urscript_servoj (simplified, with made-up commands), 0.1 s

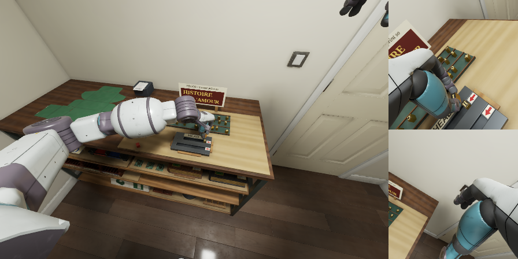R joints 113 56 -55 108 -102 105 -134, 630 -289 583, 0 0 -100, 100 0 0, 119, tips 21 -14 152, 30 130 154, 6 130 155. L joints 72 45 -72 119 41 -68 48, 628 55 83, -1 -2 -100, -91 42 0, 3, tips 21 -41 153, 24 -73 155, 9 -56 79. Torso joints 531. Base. Head 12 47. Camera 152 17 627, 66 14 -74, 20 -98 0
right: servoj([1.9780, 0.9817, -0.9560, 1.8894, -1.7745, 1.8255, -2.3455])
right: rq_move(0)
right: set_thumb([0.021, -0.014, 0.152])
right: set_index([0.030, 0.130, 0.154])
right: set_middle([0.006, 0.130, 0.155])
left: servoj([1.2632, 0.7853, -1.2559, 2.0719, 0.7197, -1.1954, 0.8394])
left: rq_move(248)
left: set_thumb([0.021, -0.041, 0.153])
left: set_index([0.024, -0.073, 0.155])
left: set_middle([0.009, -0.056, 0.079])
set_torso([0.531])
set_base([0.000, 0.000, 0.0000])
set_head([0.2035, 0.8262])

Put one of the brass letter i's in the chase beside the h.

right: servoj([1.9782, 0.9811, -0.9564, 1.8896, -1.7754, 1.8258, -2.3453])
left: servoj([1.2249, 0.7523, -1.2430, 2.1297, 0.5593, -1.4128, 1.1362])
left: rq_move(255)
left: set_thumb([0.022, -0.051, 0.150])
left: set_index([0.026, -0.062, 0.152])
set_base([0.000, 0.000, -0.0001])
